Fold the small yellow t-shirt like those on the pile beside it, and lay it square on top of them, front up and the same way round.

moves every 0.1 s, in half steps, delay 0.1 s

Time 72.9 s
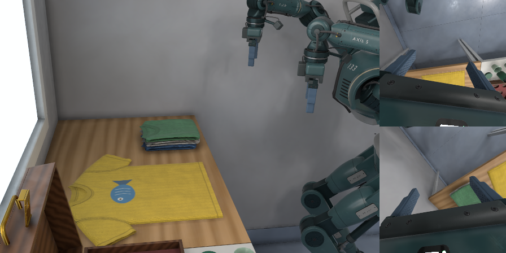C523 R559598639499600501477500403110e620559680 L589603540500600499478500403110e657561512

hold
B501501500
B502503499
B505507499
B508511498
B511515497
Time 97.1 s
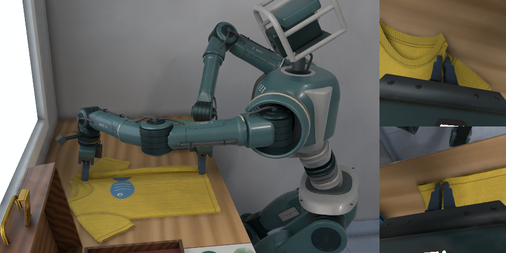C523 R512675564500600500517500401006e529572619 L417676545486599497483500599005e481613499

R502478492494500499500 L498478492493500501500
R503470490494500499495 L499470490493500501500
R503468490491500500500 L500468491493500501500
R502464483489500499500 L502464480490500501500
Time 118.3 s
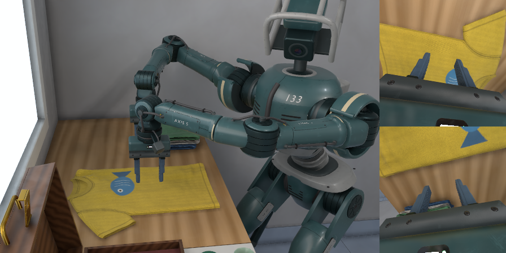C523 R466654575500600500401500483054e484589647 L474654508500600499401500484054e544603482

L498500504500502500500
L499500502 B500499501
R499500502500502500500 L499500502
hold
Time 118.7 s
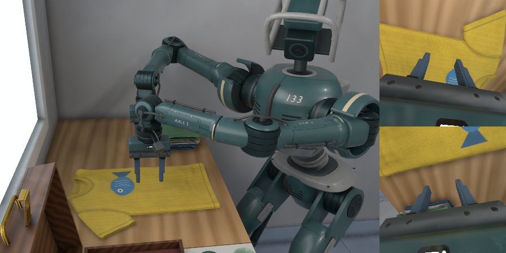C523 R466654575500600500401500483054e484591648 L474653508500600499401500484054e544604483

R500500500
hold
hold
R497500496500502500500 L502500501500498500500
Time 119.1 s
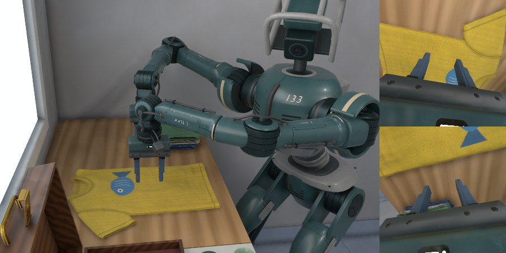C523 R466654575500600500401500484054e484591648 L474653508500600499401500484054e544604483

R485504481499514502500 L515504506500486500500
R473508462497528501500e479482463 L527508513500472500500
R467510452497536501500e473484453 L535510515500464500500
R468510450497536501500e473490453 L536508517500464500500
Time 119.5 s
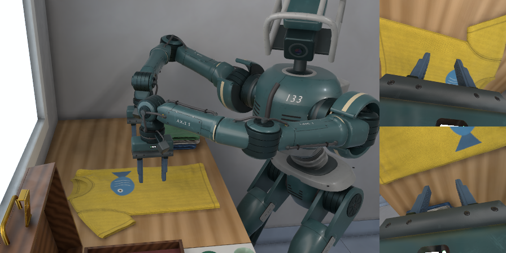C523 R463654572499600499400499494054e482588644 L477654510500600499403500474054e545604480

R467508452496536503500e475494454 L536508517502464501500
R465508451496536503500e475500454 L534510516503464499500
R465508451498536504500e477502455 L534510516501464498500
R467510452496536503500e478506454 L536510517501464498500
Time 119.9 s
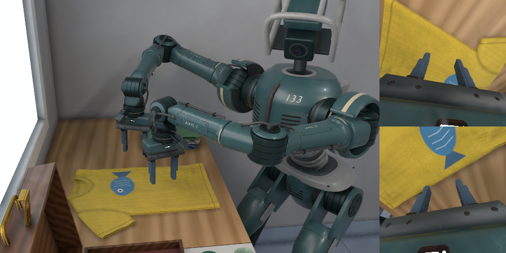C523 R456656561498600498402498520054e476587634 L484656513500600500413499450054e548605475

R467510452496536503500e479508454 L537508516500464500500
R467508452496536503500e481510455 L535508515500464500500
R465508451496536503500 L534508516500464500500
R467508452496536503500 L534510516503464499500
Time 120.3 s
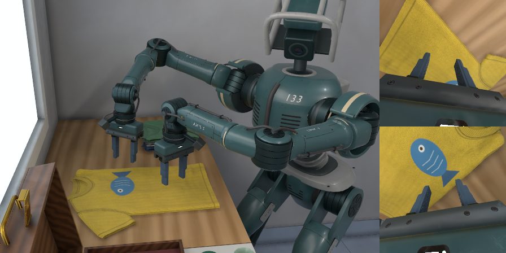C523 R449658551496600497411498545054e472588624 L492658517500600499429499429054e550606471

R467508452498536504500 L534510516503464499500
R467510452498536504500 L535510515501464498500
R467510452496534503500 L535508515500464500500
R465510451496534503500 L536508517500464500500
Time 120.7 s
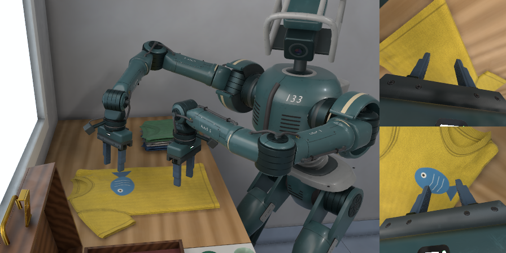C523 R442660541493600496426497567054e469588613 L499660520500600500450500413054e551608468

R465508451496536503500 L534508516500464500500e507500492
R467508452496536503500 L534510516501464498500e505498491
R467508452496536503500 L534508516503464499500
R467510452496536503500 L534508516502464501500
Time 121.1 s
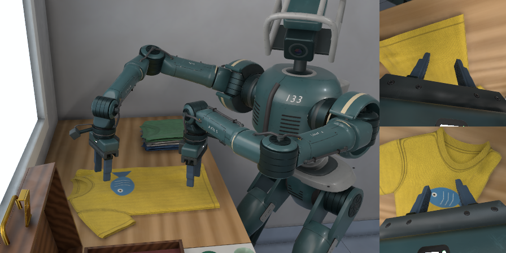C523 R434662531490599496445498584054e468589601 L506662524500600499474500403054e553608467

R465510451498536504500 L535510515500464500500
R465508451498536504500 L535510515500464500500
R465508451496534503500 L536510517501464498500
R468510455496532503500 L534508516501468498500
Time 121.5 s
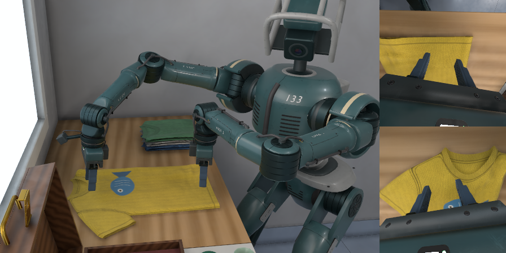C523 R427664521488599497469499595054e468592587 L513664527500600500500500400054e554610465

R480506473499520502500 L522506510501480498500
R492502489500508500500
hold
hold
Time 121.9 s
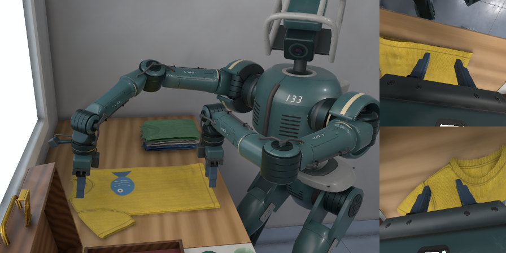C523 R423665515487599498484500599054e470596578 L518665530500600500516500401054e554611465

R500500500499500502500
R500504500 L498504499
R500508500 L498508499
R500512500 L498512499
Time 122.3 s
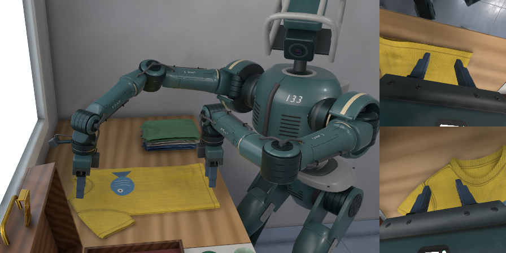C523 R423665515486599497485500599054e470596578 L518665530500600500515500401054e554611465

R501512498 L499512497
R501512498 L499512497
R501512498 L499512497
R500512500 L500512500
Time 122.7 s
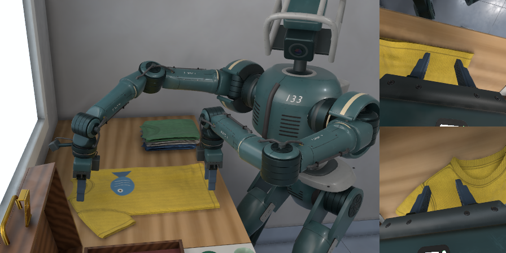C523 R423668515486599498484500599054e470597578 L518668529500600500515500401054e554612465

R500512500 L500510500
R501512498 L498510499501500503500
R501512498 L499510497
R501512498 L499512497
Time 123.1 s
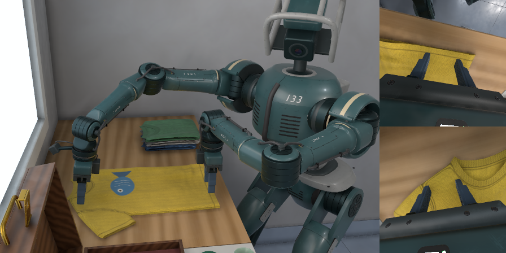C523 R423670515486599498484500599054e469598578 L518670529500600500515500401054e554614465

R500512500 L500512500
R500512500 L500512500
R500512500 L500512500
R500510500 L500510500
